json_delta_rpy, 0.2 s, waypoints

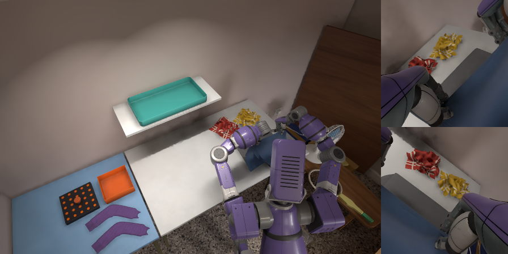R 652 -213 151, -19 -8 -98, 88 42 -20, 4, tips 16 30 125, 21 49 125, 3 48 126, -13 47 122. L 580 -37 150, -20 -8 -98, -97 -10 20, 1, tips 17 -36 124, 21 -54 126, 5 -51 127, -13 -47 122. Base. Camera -306 423 1329, 67 -4 -74, -9 -100 -3

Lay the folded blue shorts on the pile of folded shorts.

{"right": {"position": {"x": 9.7, "y": 3.5, "z": -8.0}, "rotation": {"roll": -0.5, "pitch": 0.5, "yaw": 0.0}, "grip": 0.00, "thumb": {"thumb_x": 4.7, "thumb_y": 42.8, "thumb_z": -20.4}, "index": {"index_x": -3.4, "index_y": -23.1, "index_z": -12.5}, "middle": {"middle_x": 2.3, "middle_y": -11.7, "middle_z": -6.9}, "ring": {"ring_x": 0.2, "ring_y": 0.4, "ring_z": -0.3}}, "left": {"position": {"x": 10.0, "y": 4.5, "z": -8.0}, "rotation": {"roll": -0.1, "pitch": 0.2, "yaw": 0.0}, "grip": 0.00, "thumb": {"thumb_x": 3.6, "thumb_y": -36.5, "thumb_z": -19.0}, "index": {"index_x": -2.2, "index_y": 25.9, "index_z": -13.0}, "middle": {"middle_x": 0.4, "middle_y": 14.8, "middle_z": -8.1}, "ring": {"ring_x": -0.4, "ring_y": 1.0, "ring_z": -0.9}}, "base": {"forward": -0.2, "left": 0.2, "turn_left": 0.0}}
